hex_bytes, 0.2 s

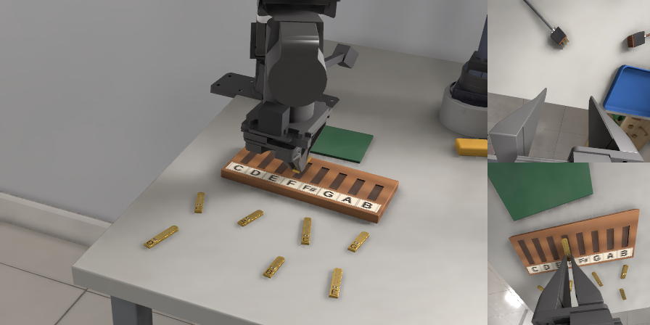R 81 448 740, 0 100 0, 89 0 -46, 8. L 440 375 433, 1 100 4, 93 1 -37, 75. Camera 481, 2 52 85, 100 -3 0

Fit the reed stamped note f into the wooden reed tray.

8047FC8377F17E27EFF50800800800800800800000
